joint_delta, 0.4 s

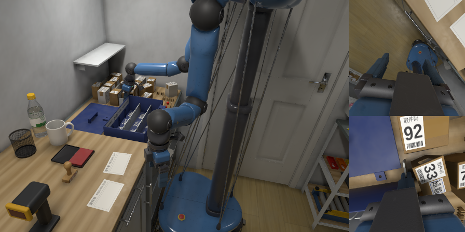R joints -6 13 72 -1 -74 6, 556 -174 873, 21 0 -98, -1 -100 0, 3. L joints 75 -6 119 0 -113 -40, 160 510 1000, 0 0 -100, 56 -83 0, 94. Torso joints 834. Base. Camera 11 1117 1639, 14 -83 -53, -98 -21 6

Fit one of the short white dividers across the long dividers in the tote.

R498491597499412497497 B500500500
